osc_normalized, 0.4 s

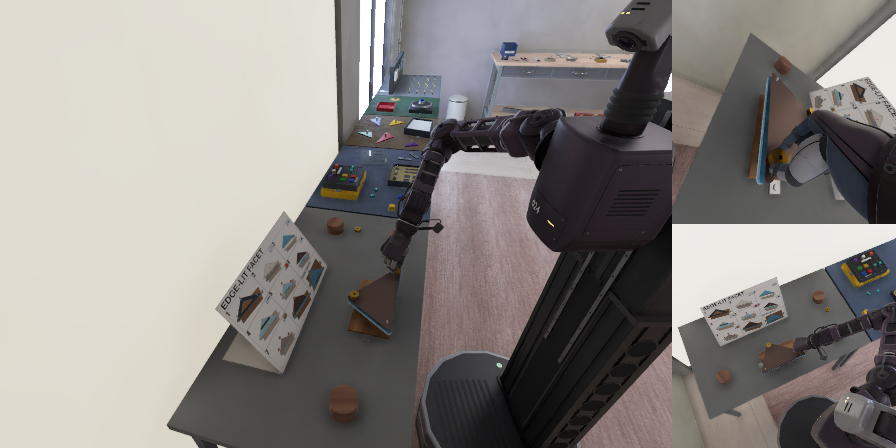R 380 -139 826, 0 0 -100, 66 75 0, 8, tips 11 24 104, 13 52 105, 5 38 52, -9 36 47, -18 35 43. Base. Camera 526 560 1501, 2 -81 -59, -100 -1 -3

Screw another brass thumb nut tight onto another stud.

[-0.003, -0.004, 0.000, -0.001, 0.000, -0.102, 1.00, 0.007, 0.005, -0.001, -0.005, 0.007, 0.001, 0.000, 0.000, 0.000, 0.000, 0.000, 0.000, 0.000, 0.000, 0.000, 0.000, 0.000, 0.000]
